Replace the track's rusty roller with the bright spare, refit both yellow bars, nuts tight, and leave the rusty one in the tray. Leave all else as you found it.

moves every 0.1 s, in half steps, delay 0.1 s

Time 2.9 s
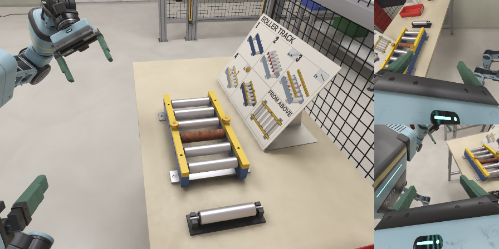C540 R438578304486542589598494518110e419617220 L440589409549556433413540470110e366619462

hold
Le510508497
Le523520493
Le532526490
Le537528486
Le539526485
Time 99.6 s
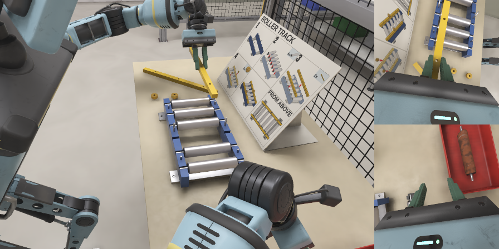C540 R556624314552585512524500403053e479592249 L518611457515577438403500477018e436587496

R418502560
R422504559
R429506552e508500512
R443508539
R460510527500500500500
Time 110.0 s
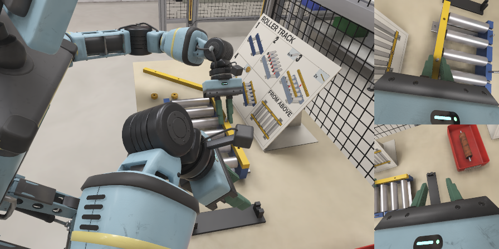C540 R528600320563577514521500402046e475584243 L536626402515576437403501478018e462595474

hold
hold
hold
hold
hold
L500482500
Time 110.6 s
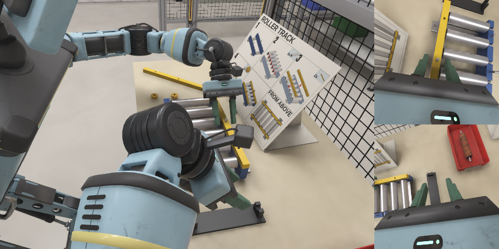C540 R528600320563577514521500402046e475584243 L536627402515576437403501478040e462595474

L499466503500498500500
L494454514500494500500
L487454531500488500503
L476462556500482500500
L466480576500478500500
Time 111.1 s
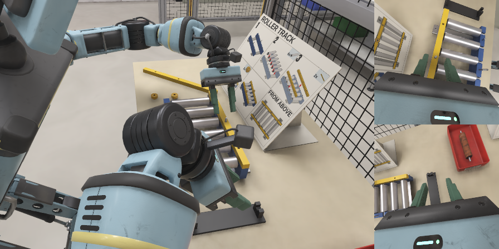C540 R528600320563577514521500402046e475584243 L534617407519576438404501471043e460591477

L460492591500476500500e425488568
L458498598500474500500
L455500601501474502500
L455500601501476502503
L455500601501476502500
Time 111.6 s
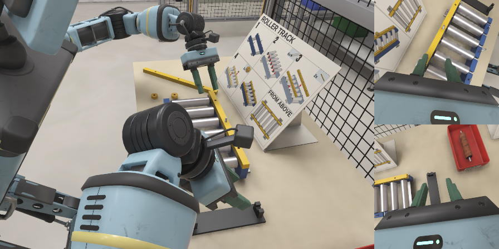C540 R528600320563577514521500402046e475584243 L522615432533576444414501450045e440589494

L455500601500474500500
L455502601500474500500
L455502601500474500500
L455500601500474500500
L456502598499476503504
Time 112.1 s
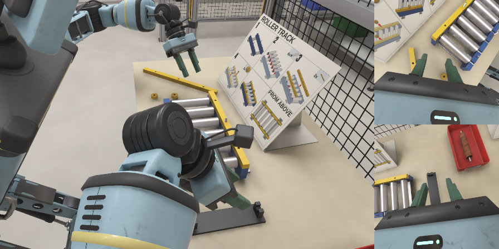C540 R528600320563577514521500402046e475584243 L509615459546576454428501430046e414586503

L458506598501476502500
L462514590500474500500
L470530571500474500500
L478550549501476502500
L490560526501480502500
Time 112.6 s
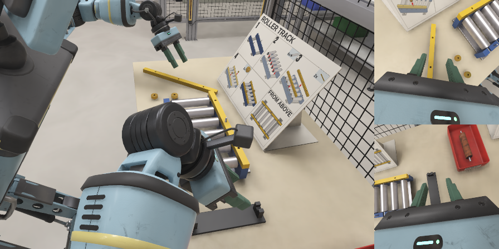C540 R528600320563577514521500402046e475584243 L499620481555576466446500416050e394582505

L497556511500484500500
L501534502
hold
L500500500
hold
L500502500500500500496
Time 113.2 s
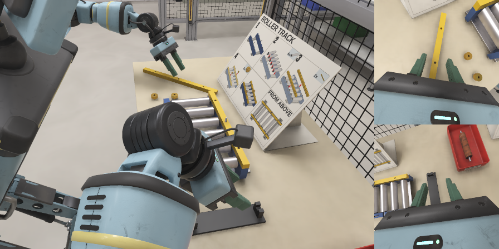C540 R528600320563577514521500402046e475584243 L498629484557577471454500411050e391582505

L500512500
L498526501500500500494
L498534501
L500534500
L500526500
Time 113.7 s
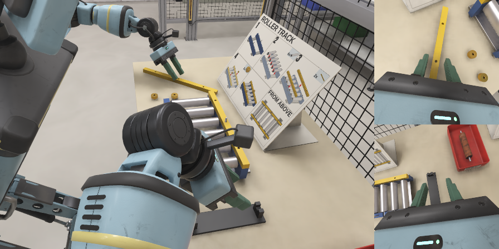C540 R528600320563577514521500402046e475584243 L498635484557577471454500411040e391582505

L500518500
L500508500
hold
hold
L500500500500500500470
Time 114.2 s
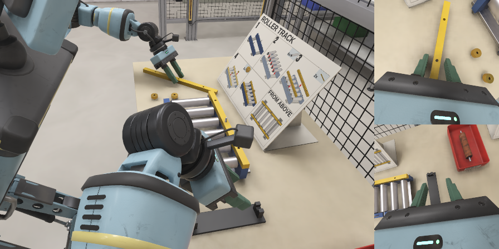C540 R528600320563577514521500402046e475584243 L498638484557577471454500411040e392583505

hold
hold
hold
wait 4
L500482500
L500460500500504500500
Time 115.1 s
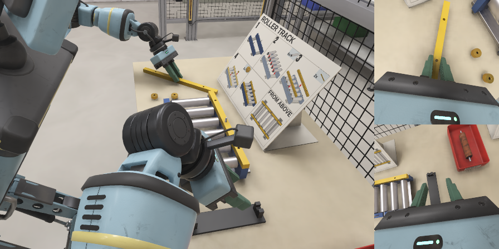C540 R528600320563577514521500402046e475584243 L498638484557577471454500411018e392583505

L499434498500510500500
L499416496500514500500
L499412484500520500500
L498420467500524500500
L499444439500526500500
